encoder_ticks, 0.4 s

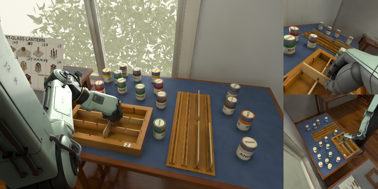R joints -43 -2 92 -42 -97 118, 457 142 81, 25 1 -97, 29 -95 6, 1, tips 20 46 149, 30 67 150, 8 64 150, -14 52 67. Torso joints 819. Base. Camera 18 -219 622, 71 36 -61, 43 -90 -3
1555,2028,3096,1568,943,3388,1,20,46,149,30,67,150,8,64,150,-14,52,67,819,0,0,2048

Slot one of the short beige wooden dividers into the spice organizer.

1555,2032,3065,1570,964,3407,0,19,56,146,30,62,149,7,57,146,-14,52,67,819,0,0,2048
